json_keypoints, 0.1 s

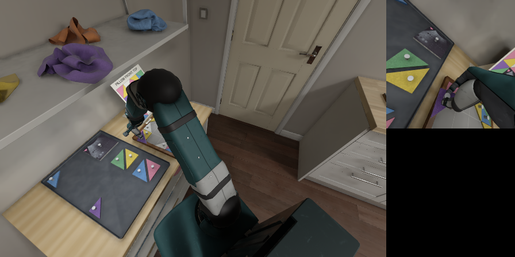R 601 81 90, -19 -14 -97, 93 28 -22, 3, tips 15 34 125, 16 60 126, 7 44 71. Base. Camera 4 129 769, 54 -37 -76, -56 -83 0
{"arm": {"points": [623.9, 97.7, 206.5, 590.5, 77.5, 92.5, 611.6, 83.8, 87.4], "thumb": [15.3, 34.1, 124.7], "index": [16.1, 59.9, 125.7], "middle": [6.7, 43.5, 70.7]}, "base": [0.0, 0.0, 0.000]}

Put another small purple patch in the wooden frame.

{"arm": {"points": [628.6, 51.9, 184.3, 596.5, 27.8, 70.8, 615.2, 33.3, 66.1], "thumb": [15.7, 37.1, 124.0], "index": [16.5, 57.0, 124.9], "middle": [6.6, 43.5, 70.5]}}
